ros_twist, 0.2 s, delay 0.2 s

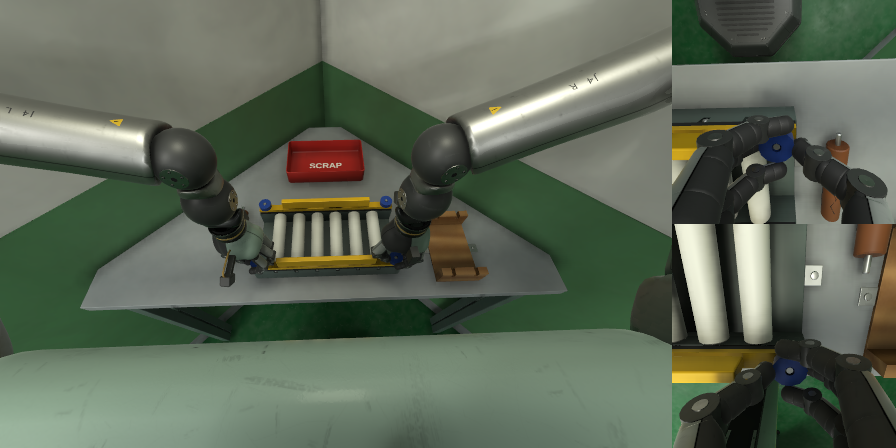R 357 -143 91, 1 0 -100, 8 -100 0, 24, tips 0 -16 143, 23 2 141, 0 25 147, -23 3 141. L 358 178 90, 0 -1 -100, 10 99 -1, 23, tips 0 15 142, 23 -1 141, 0 -26 147, -23 -3 141. Base. Head -2 59. Camera 123 0 635, 51 -2 -86, -3 -100 0

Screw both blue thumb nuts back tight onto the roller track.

right_twist: {linear: {x: 0.004, y: -0.003, z: 0.001}, angular: {x: 0.02, y: 0.01, z: -2.07}}
right_gripper: {position: 0.009}
right_thumb: {thumb_x: 0.000, thumb_y: -0.013, thumb_z: 0.002}
right_index: {index_x: 0.000, index_y: 0.005, index_z: -0.001}
right_middle: {middle_x: 0.000, middle_y: 0.000, middle_z: 0.000}
right_ring: {ring_x: 0.000, ring_y: 0.000, ring_z: 0.000}
left_twist: {linear: {x: -0.001, y: -0.006, z: 0.002}, angular: {x: 0.03, y: 0.01, z: -2.10}}
left_gripper: {position: 0.009}
left_thumb: {thumb_x: 0.000, thumb_y: 0.023, thumb_z: 0.012}
left_index: {index_x: 0.000, index_y: -0.016, index_z: 0.008}
left_middle: {middle_x: 0.000, middle_y: -0.032, middle_z: 0.015}
left_ring: {ring_x: 0.000, ring_y: -0.014, ring_z: 0.009}
cmd_vel: {linear: {x: 0.000, y: 0.000}, angular: {z: 0.00}}
head: {pan: 0.00, tilt: 0.00}
